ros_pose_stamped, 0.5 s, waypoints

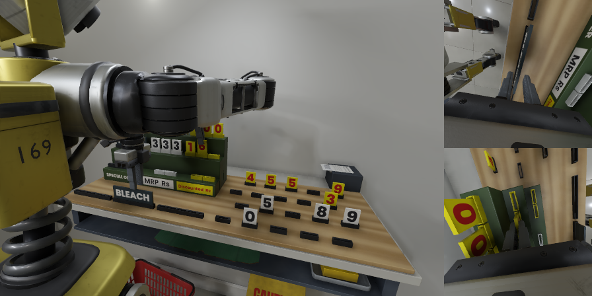R 481 -186 196, 1 -18 -98, -98 17 -5, 5. L 300 -10 93, 0 0 -100, 98 -18 0, 22. Base. Camera -298 -344 399, 96 10 -28, 11 -99 2
right_pose: {position: {x: 0.4812, y: -0.1864, z: 0.1964}, orientation: {x: 0.639, y: -0.764, z: 0.073, w: 0.052}}
right_gripper: {position: 0.0047}
left_pose: {position: {x: 0.2995, y: -0.0102, z: 0.0930}, orientation: {x: -0.767, y: -0.642, z: 0.001, w: 0.000}}
left_gripper: {position: 0.0218}
base: {forward: 0.0000, left: 0.0000, turn_left: 0.000}

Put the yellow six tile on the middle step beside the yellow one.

right_pose: {position: {x: 0.4809, y: -0.1864, z: 0.1862}, orientation: {x: 0.639, y: -0.764, z: 0.073, w: 0.052}}
right_gripper: {position: 0.0000}
left_pose: {position: {x: 0.2993, y: -0.0100, z: 0.0929}, orientation: {x: -0.767, y: -0.642, z: 0.001, w: 0.000}}
